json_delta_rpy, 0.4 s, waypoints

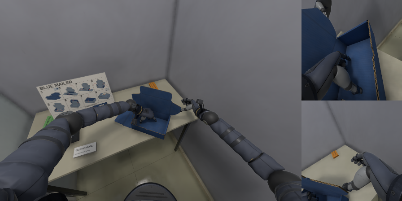R 623 -176 142, 36 74 -57, 90 -43 0, 79, tips 15 0 124, 21 94 126, 4 95 125, -13 94 122, -28 95 107. L 563 42 14, 4 -1 -100, -18 98 -1, 68, tips 15 11 122, 15 -100 125, 6 -44 74, -10 -40 66, -22 -39 60. Base. Camera 128 4 703, 69 4 -73, 5 -100 0

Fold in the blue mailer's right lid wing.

{"right": {"position": {"x": -31.7, "y": 13.2, "z": -3.9}, "rotation": {"roll": 0.1, "pitch": 0.1, "yaw": 0.1}, "thumb": {"thumb_x": 0.2, "thumb_y": 0.5, "thumb_z": -0.1}, "index": {"index_x": 0.0, "index_y": 0.1, "index_z": -0.4}, "ring": {"ring_x": -0.1, "ring_y": 0.3, "ring_z": -0.1}, "little": {"little_x": -0.1, "little_y": 0.7, "little_z": -0.3}}, "left": {"position": {"x": -0.9, "y": 3.2, "z": -7.8}, "rotation": {"roll": 0.5, "pitch": 0.3, "yaw": -0.1}, "grip": 0.55, "thumb": {"thumb_x": -0.2, "thumb_y": -3.5, "thumb_z": 0.3}, "index": {"index_x": -0.4, "index_y": 8.6, "index_z": 2.2}, "middle": {"middle_x": -0.1, "middle_y": 0.2, "middle_z": 0.3}, "ring": {"ring_x": 0.0, "ring_y": 0.0, "ring_z": -0.2}, "little": {"little_x": 0.4, "little_y": 0.6, "little_z": 0.3}}}
